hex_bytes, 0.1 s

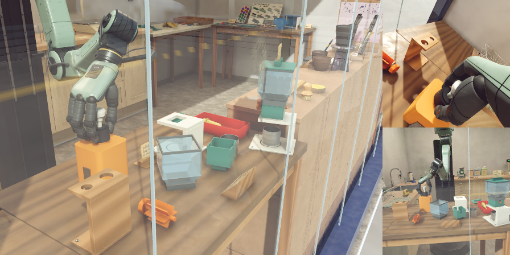R -215 342 831, 0 100 0, -47 0 -88, 40, tips 21 26 148, 27 85 151, 5 84 150, -16 78 146. Camera 490, 0 37 93, 100 -1 0

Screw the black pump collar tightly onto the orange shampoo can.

8027F48028027FB6129128027C78008008507F380083780080084A800
